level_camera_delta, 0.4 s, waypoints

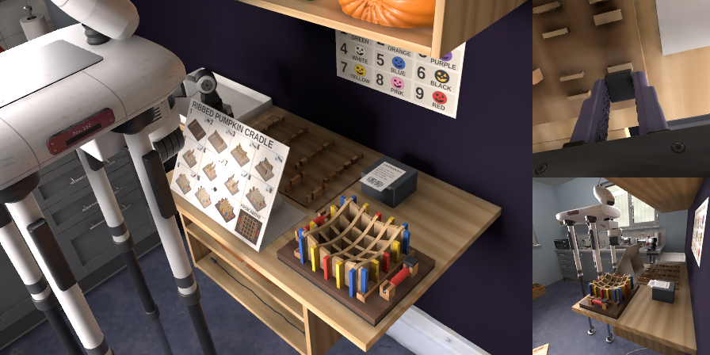R -257 990 1465, 9 99 -10, -73 0 -68, 23. Base. Camera 1034, -7 62 78, 99 11 0

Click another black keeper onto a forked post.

R496413506500500500477 B500500500
